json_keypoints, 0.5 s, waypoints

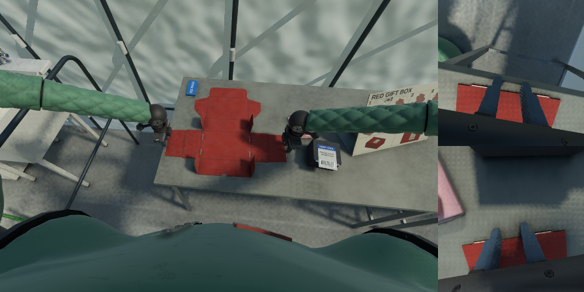R 610 -305 13, 0 -7 -100, -100 -5 0, 28. L 611 300 13, 0 7 -100, 100 -5 0, 28. Base. Head 3 60. Camera 130 4 832, 50 3 -87, 6 -100 0
{"right": {"points": [610.3, -296.8, 132.4, 634.4, -303.8, 12.6, 586.4, -306.3, 12.8]}, "left": {"points": [610.9, 291.9, 132.6, 634.7, 299.1, 12.9, 587.2, 301.6, 13.0]}, "base": [0.0, 0.0, 0.000], "head": [0.056, 1.042]}

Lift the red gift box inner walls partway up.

{"right": {"points": [593.5, -293.8, 136.0, 633.0, -301.1, 20.4, 585.2, -303.1, 14.2]}, "left": {"points": [594.2, 288.6, 136.2, 633.8, 295.6, 20.6, 586.6, 297.9, 14.4]}, "base": [-0.1, 0.0, 0.000], "head": [0.054, 1.041]}
